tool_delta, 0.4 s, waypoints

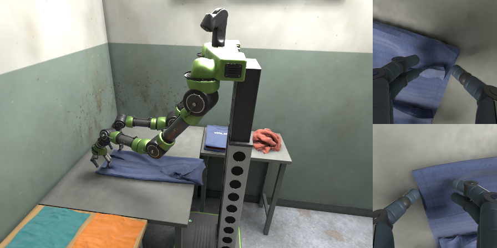R -482 890 1345, 0 100 0, 96 0 -27, 46, tips 0 -32 146, 12 31 147, -12 31 147. L -510 890 1149, 0 100 0, -100 0 3, 46, tips 0 32 146, 12 -31 146, -12 -31 147. Base. Camera 1760, 1 46 89, 100 -2 0

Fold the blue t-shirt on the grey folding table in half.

R500500531500500500501t500500500i500500500m500500500 L500500530500499501501t500500500i500499500m500500500
